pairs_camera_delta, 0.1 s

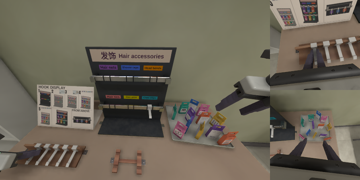R 386 78 361, 11 55 83, 96 14 -22, 73. L -535 336 482, 3 43 90, 100 3 -5, 13. Base. Head 2 33. Camera 583, 0 -84 -55

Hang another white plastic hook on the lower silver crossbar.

R: position x=+0 y=+0 z=+0 | L: position x=+0 y=-1 z=-2 rotation rx=-0.1 ry=+0.0 rz=+0.1 grip=-6
